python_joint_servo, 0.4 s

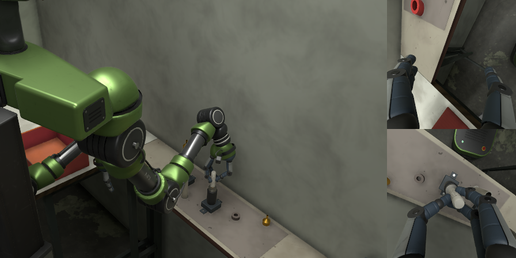R joints -1 25 86 145 107 57, 583 -264 981, -21 8 -97, -30 94 14, 0, tips 0 -7 141, 12 16 148, -12 -3 141. L joints -12 -1 108 10 -113 13, 500 110 904, 53 -13 -84, -85 -4 -52, 126, tips 0 75 145, 12 -74 147, -12 -74 147. Torso joints 700. Base. Camera -566 -773 2027, 74 39 -55, 49 -87 4
right.servo_j([-0.010, 0.443, 1.501, 2.538, 1.859, 0.999])
right.gripper.move(0.000)
right.move_thumb(0.000, -0.007, 0.141)
right.move_index(0.012, 0.016, 0.148)
right.move_middle(-0.012, -0.003, 0.141)
left.servo_j([-0.215, -0.017, 1.881, 0.167, -1.974, 0.226])
left.gripper.move(0.126)
left.move_thumb(0.000, 0.075, 0.145)
left.move_index(0.012, -0.074, 0.147)
left.move_middle(-0.012, -0.074, 0.147)
torso.move(0.700)
base.move(0.000, 0.000, 0.000)

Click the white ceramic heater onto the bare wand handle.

right.servo_j([-0.009, 0.437, 1.453, 2.546, 1.816, 1.029])
right.move_thumb(0.000, 0.013, 0.130)
right.move_index(0.012, -0.015, 0.133)
right.move_middle(-0.012, -0.015, 0.134)
left.servo_j([-0.214, -0.009, 1.871, 0.167, -1.975, 0.225])
